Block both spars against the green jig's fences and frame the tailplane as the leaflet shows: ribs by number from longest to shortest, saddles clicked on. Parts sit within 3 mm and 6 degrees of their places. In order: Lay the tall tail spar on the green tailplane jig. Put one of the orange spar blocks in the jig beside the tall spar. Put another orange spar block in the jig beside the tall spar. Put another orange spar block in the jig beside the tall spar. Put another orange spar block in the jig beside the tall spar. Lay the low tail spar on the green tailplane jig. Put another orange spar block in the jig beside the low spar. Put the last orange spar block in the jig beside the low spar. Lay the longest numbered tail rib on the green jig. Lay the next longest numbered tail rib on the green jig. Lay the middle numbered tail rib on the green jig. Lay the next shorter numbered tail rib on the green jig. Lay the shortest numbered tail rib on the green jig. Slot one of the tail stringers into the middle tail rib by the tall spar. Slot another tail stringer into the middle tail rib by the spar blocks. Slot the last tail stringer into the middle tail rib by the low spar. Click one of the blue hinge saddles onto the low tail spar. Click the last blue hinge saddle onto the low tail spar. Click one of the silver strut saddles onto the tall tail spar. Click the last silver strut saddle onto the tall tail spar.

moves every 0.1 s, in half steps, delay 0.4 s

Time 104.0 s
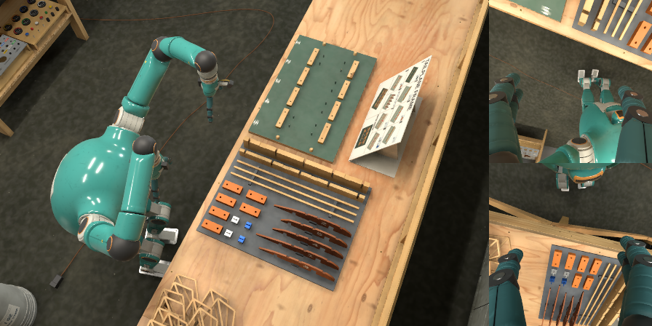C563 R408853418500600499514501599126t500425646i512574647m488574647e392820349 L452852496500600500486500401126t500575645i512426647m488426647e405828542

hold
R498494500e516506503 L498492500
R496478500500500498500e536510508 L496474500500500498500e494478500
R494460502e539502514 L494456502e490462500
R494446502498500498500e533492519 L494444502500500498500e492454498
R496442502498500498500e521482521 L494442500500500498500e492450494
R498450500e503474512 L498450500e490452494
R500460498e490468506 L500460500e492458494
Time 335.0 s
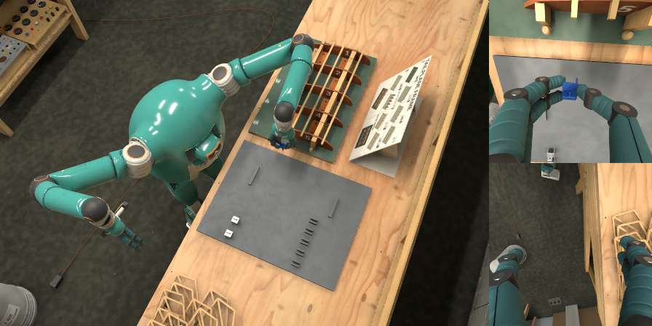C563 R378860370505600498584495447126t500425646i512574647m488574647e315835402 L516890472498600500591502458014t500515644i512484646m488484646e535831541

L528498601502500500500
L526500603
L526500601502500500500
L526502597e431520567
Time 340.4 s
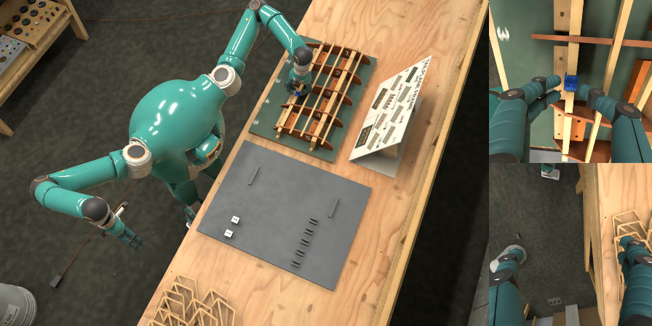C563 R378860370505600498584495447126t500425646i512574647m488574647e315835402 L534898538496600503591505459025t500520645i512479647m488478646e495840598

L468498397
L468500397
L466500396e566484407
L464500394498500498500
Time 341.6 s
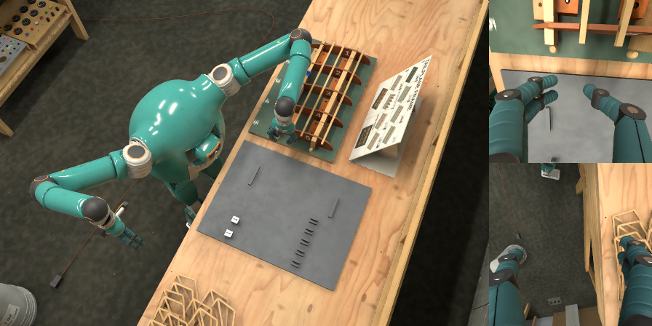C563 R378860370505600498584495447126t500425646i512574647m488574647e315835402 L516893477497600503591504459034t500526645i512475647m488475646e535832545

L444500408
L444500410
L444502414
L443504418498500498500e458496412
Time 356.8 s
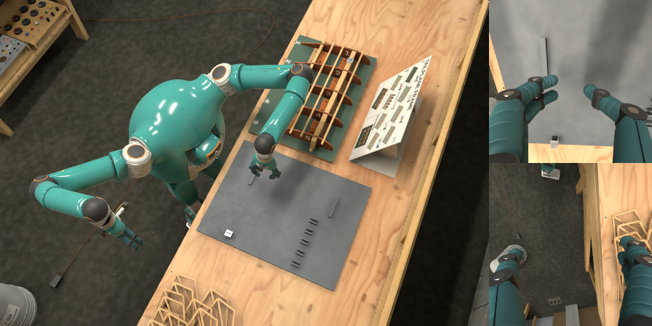C563 R378860370505600498585495447126t500425646i512574647m488574647e315834402 L498891439499600501590501457034t500526645i512475647m488475647e532829504

L445508420
L447508424
L447512428
L451516430
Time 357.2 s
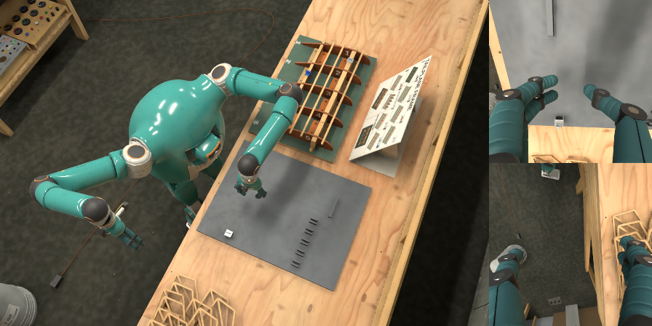C563 R378860370505600498584495447126t500425646i512574647m488574647e315835402 L483892417499600501590501457034t500526645i512475647m488475647e521829483

L455522434
L458528442
L468536455
L477540467
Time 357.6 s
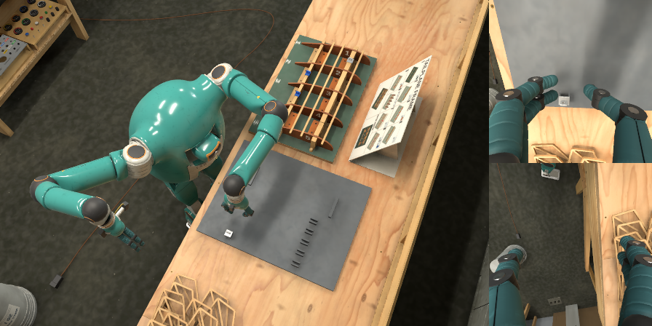C563 R378860370505600498584495447126t500425646i512574647m488574647e315835402 L473893402499600501590501457034t500526645i512475647m488475647e507832467

L489534482
L496526494
L500514498
L500504500500500498500
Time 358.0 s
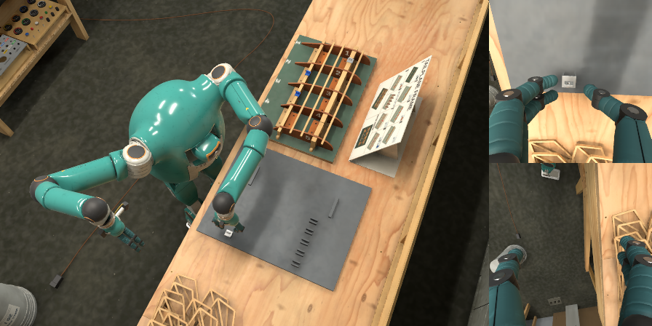C563 R378860370505600498584495447126t500425646i512574647m488574647e315835402 L464900388500600501590501457034t500526645i512475647m488475647e494838457

hold
hold
L500516502
L500530504
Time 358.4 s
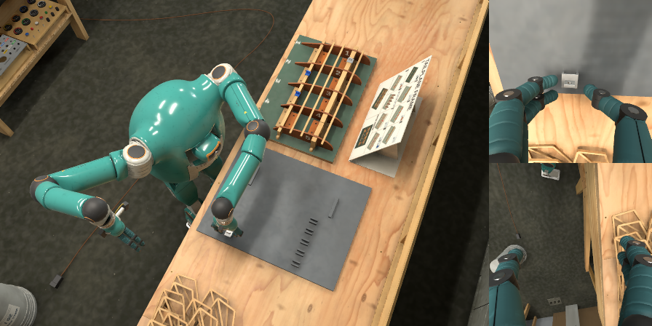C563 R378860370505600498584495447126t500425646i512574647m488574647e315835402 L463905386500600500590500457034t500526645i512475647m488475647e492841455

L500532502500500502500
L498524500
L498514500
hold
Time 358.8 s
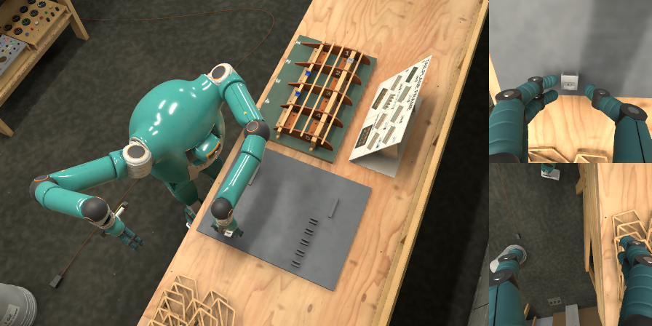C563 R378860370505600498584495447126t500425646i512574647m488574647e315835402 L463907387501600501590500457034t500526645i512475647m488475647e492842454

hold
Lt500497500i500504500m500504500
Lt500496500i500505500m500505500
Lt500496500i500505500m500505500
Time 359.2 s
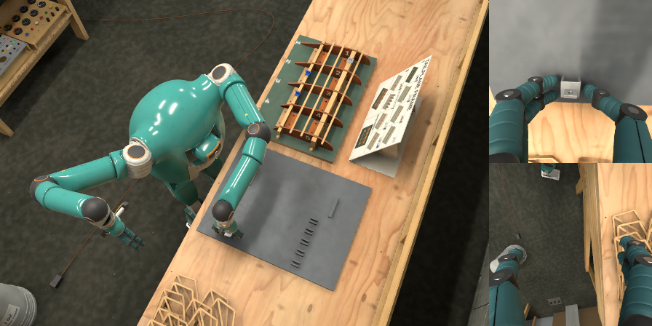C563 R378860370505600498584495447126t500425646i512574647m488574647e315835402 L463912387500600500590500457034t500526645i512475647m488475647e493844454

Lt500496500i500505500m500505500
Lt500496500i500504500m500504500
Lt500501500i500501500m500501500
Lt500491496i500508497m500507497
Lt500480492i500515494m500515494
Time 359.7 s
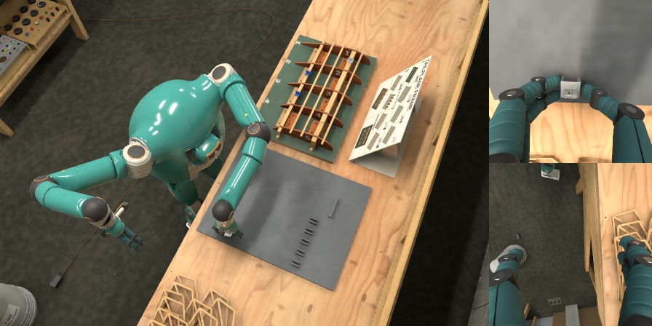C563 R378860370505600498584495447126t500425646i512574647m488574647e315835402 L463912387500600500590500457026t500523645i512479647m488480647e493845454

Lt500474488i500520492m500520492
hold
Lt500475489i500521492m500520492
hold
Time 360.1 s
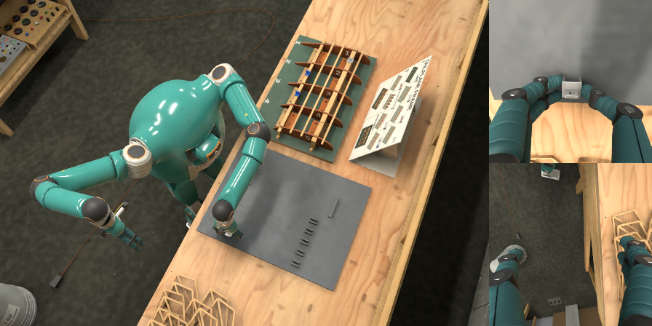C563 R378860370505600498584495447126t500425646i512574647m488574647e315835402 L463912387500600500590500457023t500522645i512482647m488482647e493844454

hold
L500492500
L502482502
L504464504
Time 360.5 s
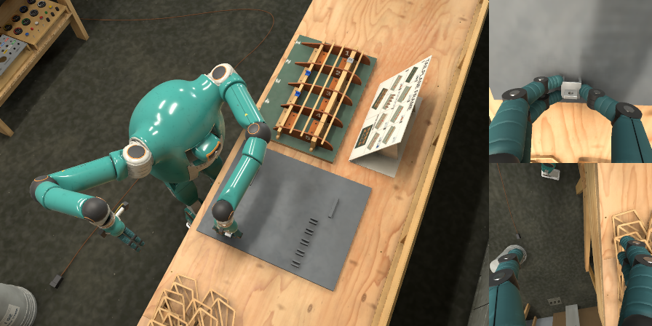C563 R378860370505600498584495447126t500425646i512574647m488574647e315835402 L463912387500600500590500457020t500519644i512482646m488482646e493844454

L508450510
L523440527t500477490i500520492
L538438544
L552444558
